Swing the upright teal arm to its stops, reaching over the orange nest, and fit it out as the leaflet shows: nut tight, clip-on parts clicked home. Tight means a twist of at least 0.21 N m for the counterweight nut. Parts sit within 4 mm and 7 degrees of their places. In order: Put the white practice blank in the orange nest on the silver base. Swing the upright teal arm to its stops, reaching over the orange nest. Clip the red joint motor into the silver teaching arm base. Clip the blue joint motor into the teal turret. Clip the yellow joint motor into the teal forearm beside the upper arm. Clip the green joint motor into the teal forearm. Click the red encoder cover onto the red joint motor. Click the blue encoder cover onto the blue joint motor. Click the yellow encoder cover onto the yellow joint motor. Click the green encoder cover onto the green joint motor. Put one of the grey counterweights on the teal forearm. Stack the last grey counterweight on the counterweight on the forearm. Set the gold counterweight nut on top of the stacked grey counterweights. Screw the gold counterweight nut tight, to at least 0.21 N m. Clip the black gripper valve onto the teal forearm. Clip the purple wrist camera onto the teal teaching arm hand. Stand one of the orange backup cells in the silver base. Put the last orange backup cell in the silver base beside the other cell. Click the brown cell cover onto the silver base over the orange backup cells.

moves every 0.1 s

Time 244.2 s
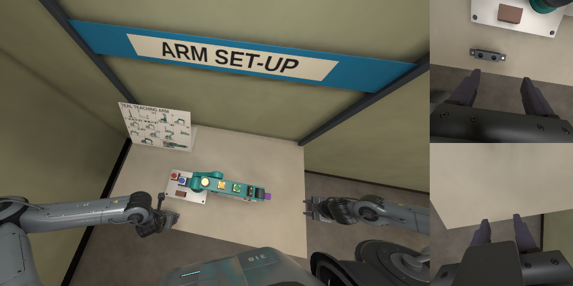C568 R612694241500600500519500598042e651559228 L445693232499600498598500480070e377593239

done
